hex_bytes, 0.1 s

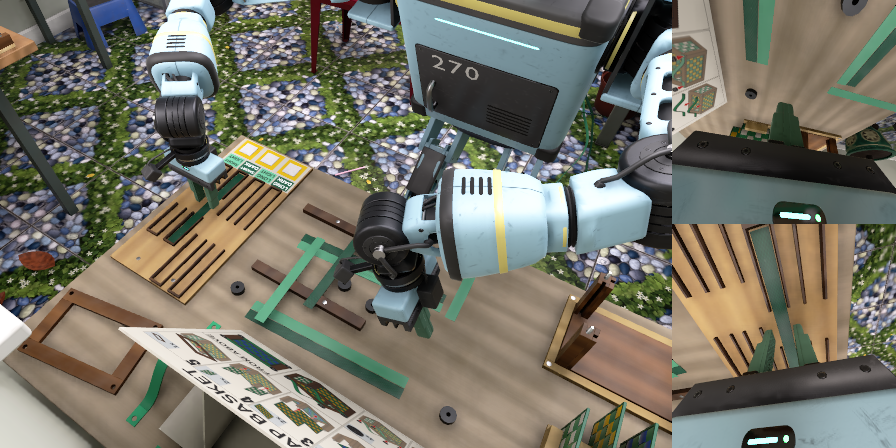R -267 725 659, 0 100 0, -84 0 54, 27. L 132 655 331, 35 92 -19, 47 0 88, 0. Base. Camera 758, 0 78 63, 100 0 0

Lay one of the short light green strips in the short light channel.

78F7087C6800800800BD9800800800800800800FF0800800800
